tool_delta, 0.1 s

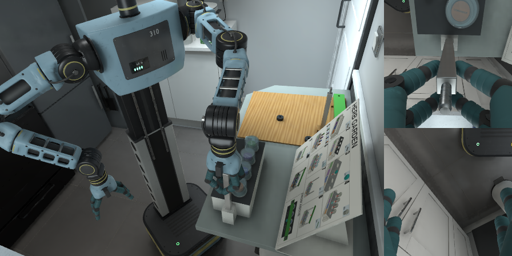R -399 767 568, 0 100 0, 82 0 58, 112, tips 19 -66 131, 19 66 131, -19 66 131, -19 -66 131. L 11 571 449, -3 100 0, 93 3 -36, 9, tips 19 12 130, 19 -13 131, -19 -6 128, -19 4 129. Base. Camera 761, -9 62 78, 99 14 0

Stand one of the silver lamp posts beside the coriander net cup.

R500500500500500500500i500500500m500500500 L501500500500500500491t500495498i500509496m500506497r500494497
